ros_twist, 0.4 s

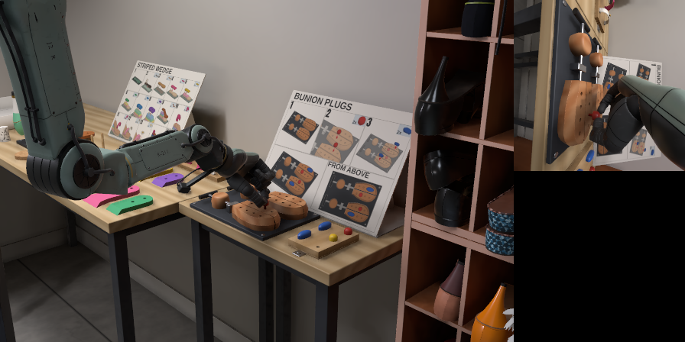R 642 -18 63, 36 -61 -71, 87 50 2, 4, tips 22 38 129, 25 68 130, 8 53 80, -13 50 72. Camera -414 -841 597, 73 60 -32, 63 -78 -1

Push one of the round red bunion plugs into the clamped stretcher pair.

twist: {linear: {x: 0.001, y: -0.001, z: -0.021}, angular: {x: 0.00, y: 0.00, z: 0.00}}
gripper: {position: 0.000}
thumb: {thumb_x: 0.000, thumb_y: 0.000, thumb_z: 0.000}
index: {index_x: 0.000, index_y: 0.000, index_z: 0.000}
middle: {middle_x: 0.000, middle_y: 0.000, middle_z: 0.000}
ring: {ring_x: 0.000, ring_y: 0.000, ring_z: 0.000}
